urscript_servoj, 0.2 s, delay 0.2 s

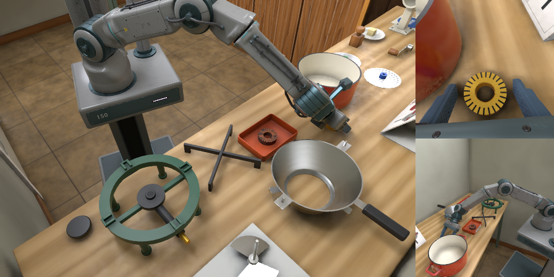R joints -43 62 -1 65 62 43 80, 513 597 18, -12 69 -72, 99 17 -1, 76. Torso joints 508. Camera 970 4 657, -64 24 -73, 39 92 -4
servoj([-0.7588, 1.0863, -0.0258, 1.1415, 1.0744, 0.7559, 1.3919])
rq_move(80)
set_torso([0.508])

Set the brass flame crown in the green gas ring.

servoj([-0.7609, 1.0856, -0.0260, 1.1438, 1.0741, 0.7483, 1.3882])
rq_move(151)
